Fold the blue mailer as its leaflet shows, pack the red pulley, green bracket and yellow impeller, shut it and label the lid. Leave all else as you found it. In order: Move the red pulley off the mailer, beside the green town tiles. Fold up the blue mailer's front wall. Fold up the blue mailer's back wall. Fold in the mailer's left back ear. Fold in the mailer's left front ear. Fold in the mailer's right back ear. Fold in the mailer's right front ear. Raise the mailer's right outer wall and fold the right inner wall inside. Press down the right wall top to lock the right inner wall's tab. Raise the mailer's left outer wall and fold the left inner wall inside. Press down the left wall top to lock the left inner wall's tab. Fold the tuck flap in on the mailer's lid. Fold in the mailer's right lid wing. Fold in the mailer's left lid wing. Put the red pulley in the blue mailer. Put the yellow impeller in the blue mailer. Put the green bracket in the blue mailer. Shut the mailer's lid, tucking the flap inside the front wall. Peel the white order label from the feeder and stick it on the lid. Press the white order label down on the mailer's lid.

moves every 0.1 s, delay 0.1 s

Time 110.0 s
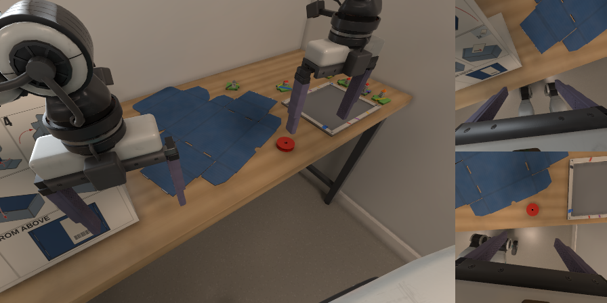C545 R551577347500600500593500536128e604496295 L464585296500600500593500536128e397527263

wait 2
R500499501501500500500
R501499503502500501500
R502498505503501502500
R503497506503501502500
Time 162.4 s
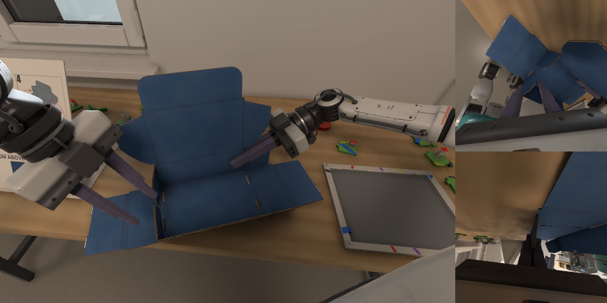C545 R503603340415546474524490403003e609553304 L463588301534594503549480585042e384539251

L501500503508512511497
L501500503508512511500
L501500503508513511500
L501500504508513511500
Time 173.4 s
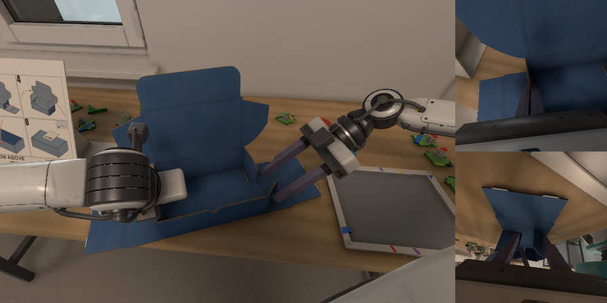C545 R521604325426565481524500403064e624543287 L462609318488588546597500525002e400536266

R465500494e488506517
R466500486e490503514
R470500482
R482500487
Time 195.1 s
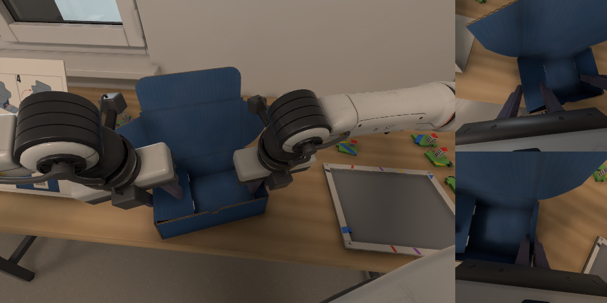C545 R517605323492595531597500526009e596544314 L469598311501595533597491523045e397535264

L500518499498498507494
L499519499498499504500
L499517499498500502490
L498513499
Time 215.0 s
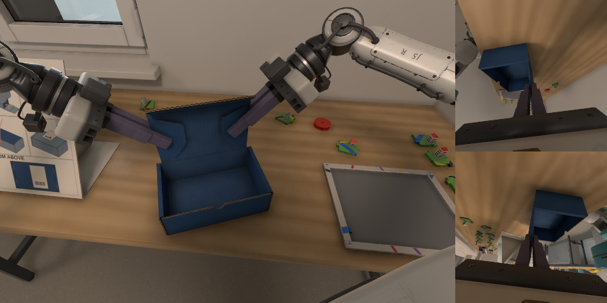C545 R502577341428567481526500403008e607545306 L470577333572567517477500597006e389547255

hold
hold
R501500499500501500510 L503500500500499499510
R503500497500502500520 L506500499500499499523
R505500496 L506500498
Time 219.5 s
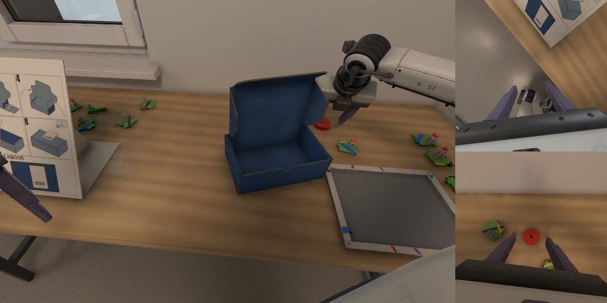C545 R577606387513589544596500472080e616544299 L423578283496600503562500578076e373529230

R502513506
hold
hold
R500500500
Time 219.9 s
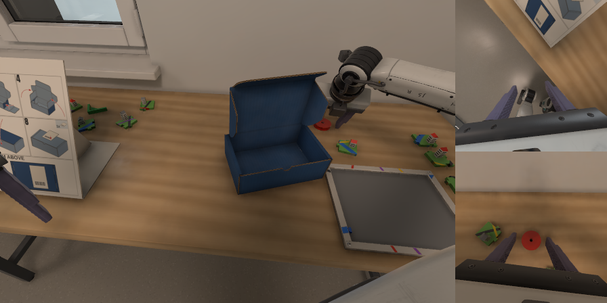C545 R577609388513588545596500472080e615545299 L423578283496600503562500578076e373529230

R500500500500500500460
R500500500500500500460
R500500500500500500460
hold
R500500500500500500460
R500500500500500500490
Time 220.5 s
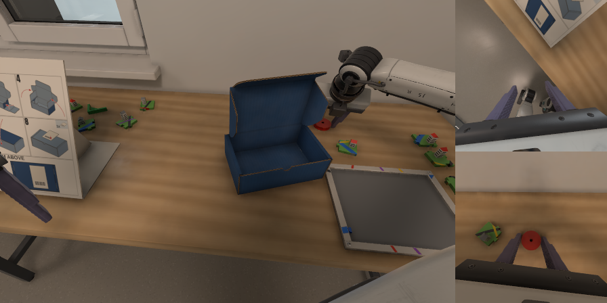C545 R577609388513588545596500472051e615545299 L423578283496600503562500578076e373529230

R500500500500500500490
R500500500500500500490
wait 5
R499483498
R499467496
R497459492499499500500
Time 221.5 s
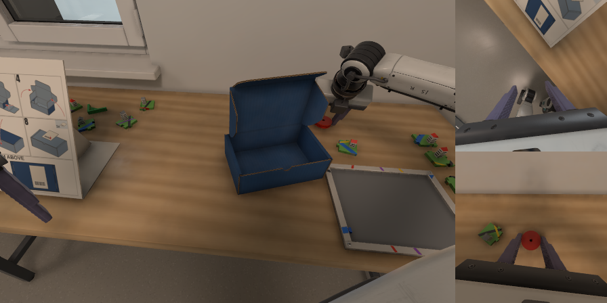C545 R577602388513588545596500472051e616543299 L423578283496600503562500578076e373529230

R493462487498498500500
R485472474497496500500
R477482462496494501500
R473488456495493501500
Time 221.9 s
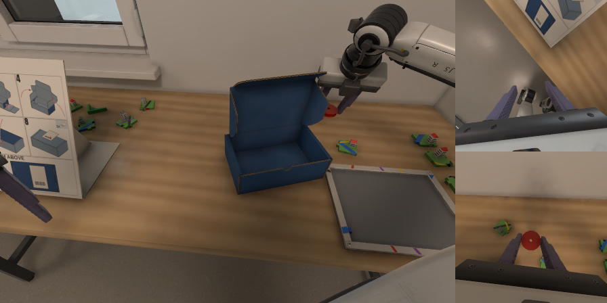C545 R571589377510590543598500478051e618540297 L423578283496600503562500578076e373529230

R472492454495493501500
R470494454495493501500
R470494455496493501500e501495500
R470494455496493501500e499494502
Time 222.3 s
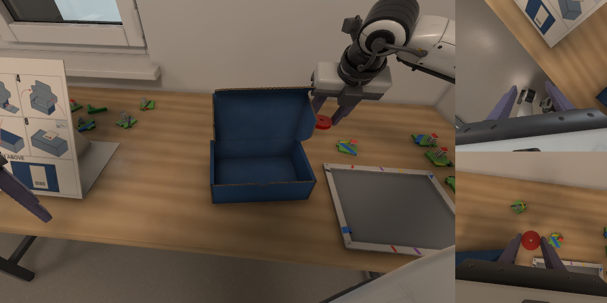C545 R558586357504592538599500489051e619539295 L423578283496600503562500578076e373529230

R470494455496493501500
R468494456497493501500
R466494457498493501500
R465494458498493501500
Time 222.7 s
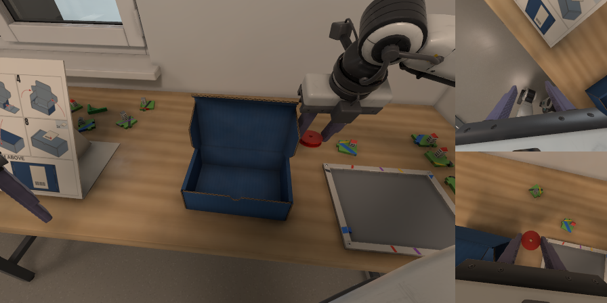C545 R544583338499593536600501499051e616537299 L423578283496600503562500578076e373529230

R464494460498493501500
R461494463499493500500
R458495465499493500500e460491531
R455497469499494501500e456483529
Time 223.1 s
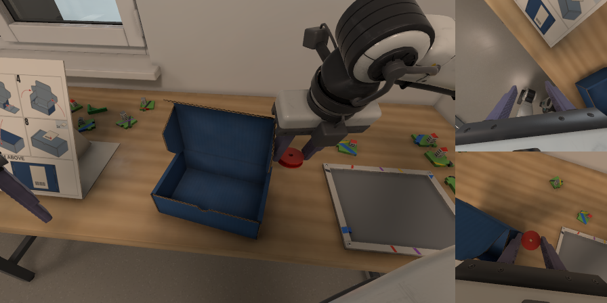C545 R528580322496594534600501509051e602536311 L423578283496600503562500578076e373529230

R453499474500494501500e452475525
R451503483501493500500e447480522
R449506491501493500500e445490518 L500500500
R449510499501494500500
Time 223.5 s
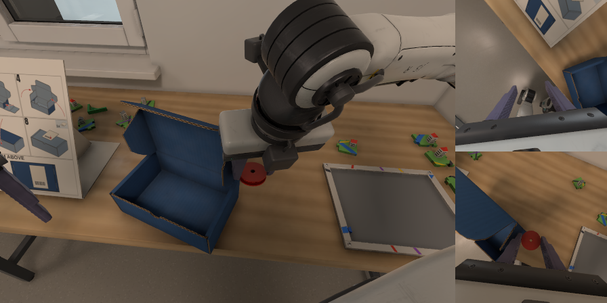C545 R506581314493594535598500519051e579527321 L423578283495600503562500578076e374529230

R453512505502494501500
R471509505502496501500
R490503502
hold
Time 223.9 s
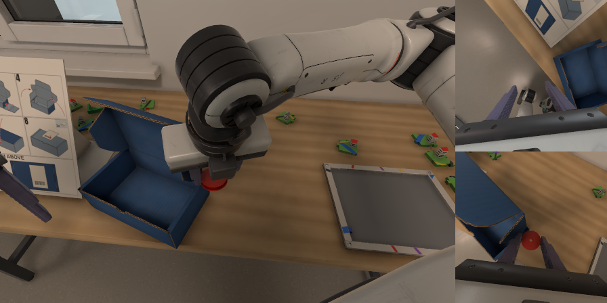C545 R493584315491593536597500524051e567528324 L423578283496600503562500578076e374529230

hold
R517498492499500500500 L508505518499496493464
R535495486498500499500e532491494 L516509536497491487500
R545496494496500499500e549487487 L520511543496490485500
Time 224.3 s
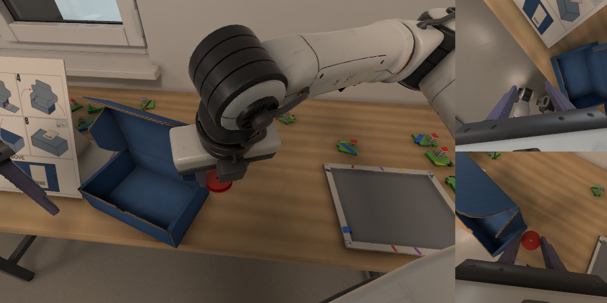C545 R501583312491593536597500524051e574527322 L427580290505600501557496582076e375531235

R548498506494501498500 L520511542497490486500
R549498512494501498500 L519514538498490487500
R549498513494501498500 L517517531499492489500
R549498513494501498500 L514523518500495493500
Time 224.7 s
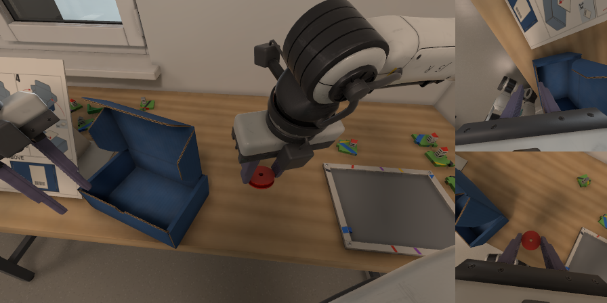C545 R521582316493596527597501523051e599528312 L434586306524597498544491589040e380536244

R549498513494502498500 L511527508
R549498513494502498500 L509530502
R548498513494501498500 L508529500501500500460
R548497513495501498500 L505518500
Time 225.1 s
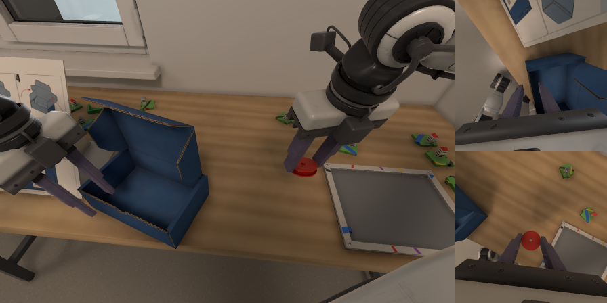C545 R543581322495598518598501521051e618533296 L439598308526596499542490590040e381543246

R545498512495501498500
R529499508 L500500500
R510500503499500499500
hold
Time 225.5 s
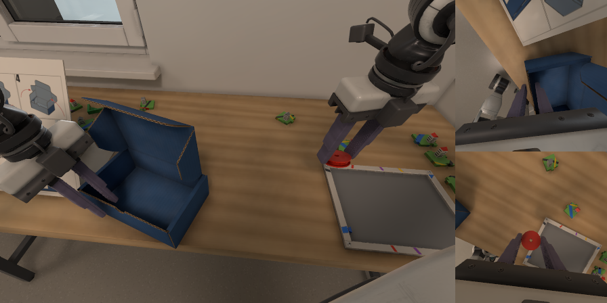C545 R556581325496599513598501520051e625534287 L439600308527596499542489590002e381543246

R499500500500500499500
hold
hold
L514500499500495500500
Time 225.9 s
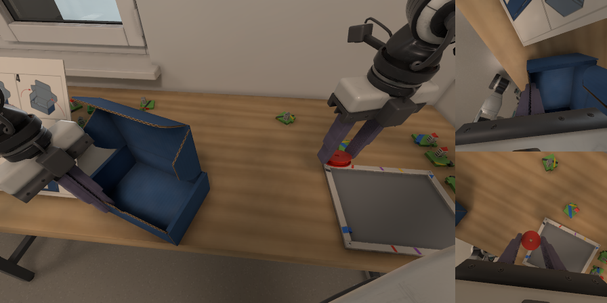C545 R555581325497599513598500520051e624534288 L439600308526596499542489590002e381543246

L528500498500490500500
L535500497500489500500
L534500497500488500500
L533500497500488500500e509497512
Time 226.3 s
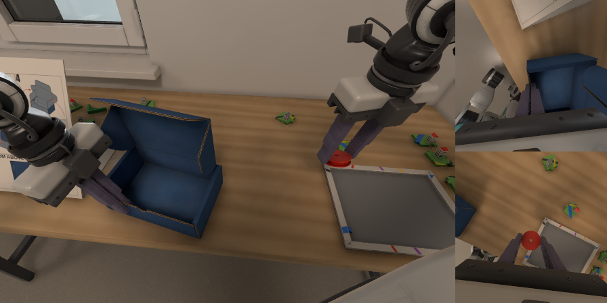C545 R555581325497599513598500520051e624534288 L453600307526597503527490596002e384544250

L533500497501488500500e510495513
R500500500 L534500497501488500500
L534500497500488500500
L533500498500489500500
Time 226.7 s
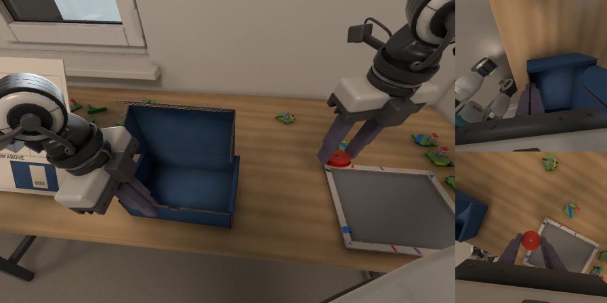C545 R555581325497599513598500520051e624534288 L467600305525597508509490599002e390542257

L533500497500489500500
L533500497500488500500
L533500497501488500500
L533500497501488500500
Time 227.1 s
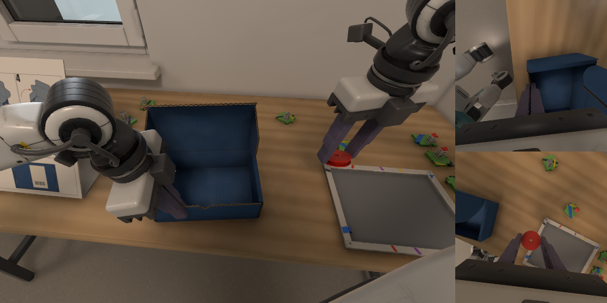C545 R555581325497599513598500520051e624534288 L482600304523597512492490599002e398541264

L531500497500489500500
L519500498500493500500
hold
hold
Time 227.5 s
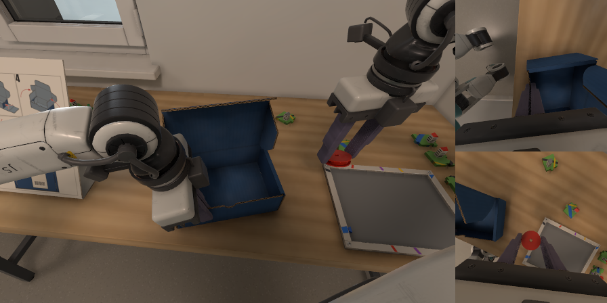C545 R555581325497599513598500520051e624534288 L490600303522597515481489598002e405541269

L500500500
L500500501499500500500
L500501502496500499500
L499502503494500499538
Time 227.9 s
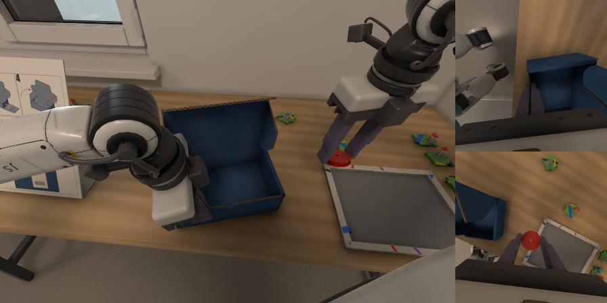C545 R555581325497599513598500520051e624534288 L490600303523597512481492598002e405541269

hold
L500502500499500500500
hold
hold
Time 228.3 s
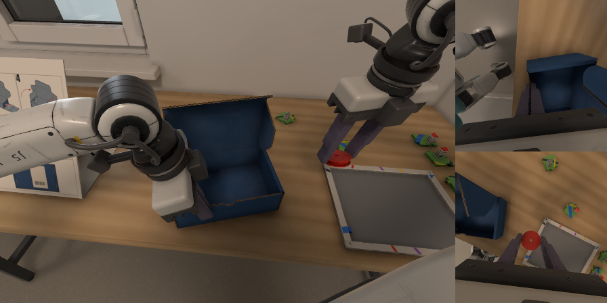C545 R555581325497599513598500520051e624534288 L490600304523597508481496598021e405542269

L500500500500500500500
hold
hold
R497499499 L499498500
R480498492501499501500 L496486499
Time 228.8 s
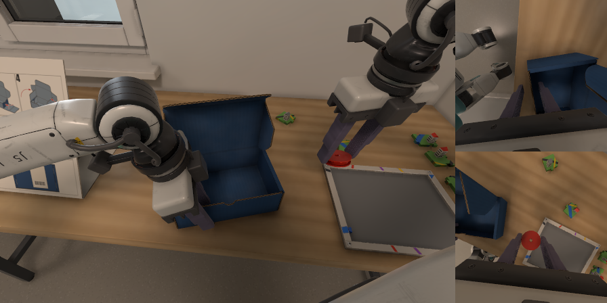C545 R555581325497599513598500520051e624534288 L490600304523597508481496598040e405542269

R462496485502499501500e482490525 L493472498
R452498482503499501500 L489465496500503501500
R449501484504499502500 L484465494500507502536
R448503486504499503500 L473471491500511504500
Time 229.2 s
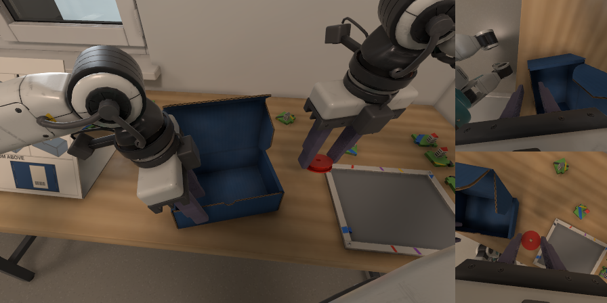C545 R536580318496598518598500522051e612530302 L485587302522597508486495599040e402535268

R447502488505500502500 L461479487500515506500
R447502493507501502500 L455487485500517507500
R447504498508501502500 L453492484500518507500
R448508503509502502500e440492523 L453495485501518506500
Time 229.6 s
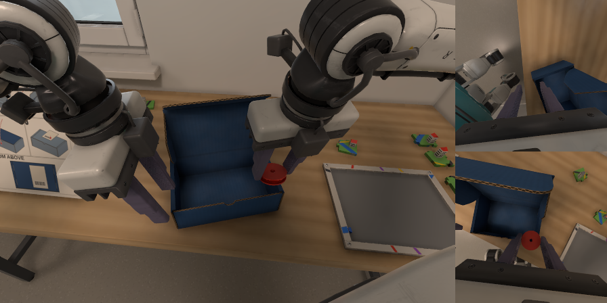C545 R516581315494596526598500521051e589526318 L470580297516599504507494600070e393531259

R452511507510502502500 L452497485501518506500
R470507506507501502500 L452498484500518507500
R490503503 L453499485500517507500
R500500501 L453499485500517507500e481491469
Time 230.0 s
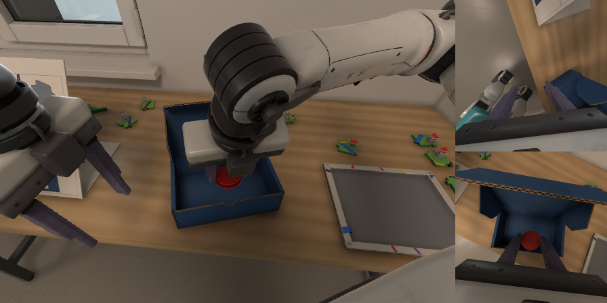C545 R499585317493593537598500519051e573525322 L446579290507600503537495593076e382532247

L452499485500518508500e480489465
L452499485500518507500e483493465
L456500487500516506500
L473500492500510504500
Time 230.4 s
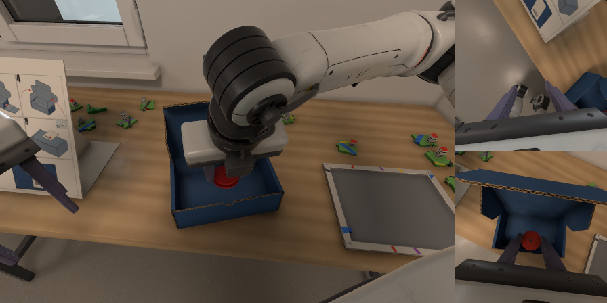C545 R500585317492593537598500519051e574525322 L428578284499600503558498582076e374529231

L491500497
hold
L501500500500500501500
L500500500
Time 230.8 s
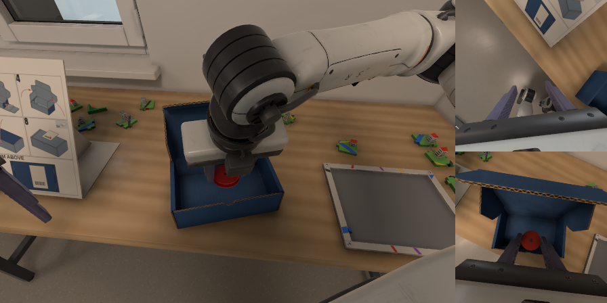C545 R500584317493593537598500519051e574525322 L423578283496600503563500578076e373529230

R499502502
R498514511504500501500
R496528520508500501500
R496533523509501502500
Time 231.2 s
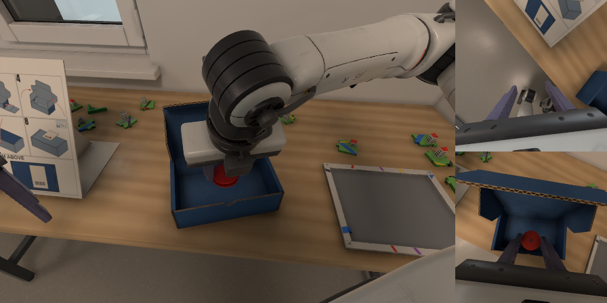C545 R499591322492590542598500519051e573529323 L423578283496600503563500578076e373529230

R495532523508500502500
R496530520505500501500
R497527517502500501500
R498520512
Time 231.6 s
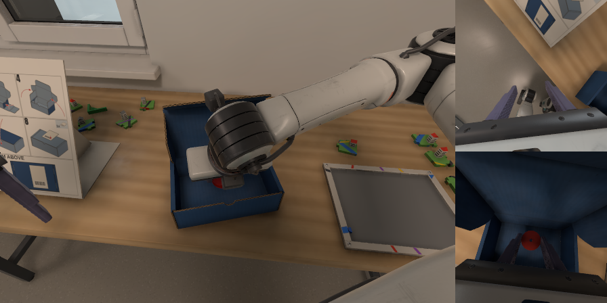C545 R497602330491587549598500518051e573536323 L423578283496600503563500578076e373529230

R499513507500500500513
R499507503
hold
hold
